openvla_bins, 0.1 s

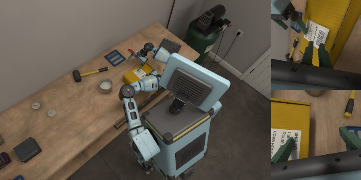R -22 -211 1552, -63 66 42, -73 -69 -2, 109. L 100 -113 1481, -55 -21 81, 36 81 46, 14. Base. Camera 2234, 7 -50 -86

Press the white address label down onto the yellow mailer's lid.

128 128 128 128 128 128 255 120 129 122 127 134 120 33 128 128 128
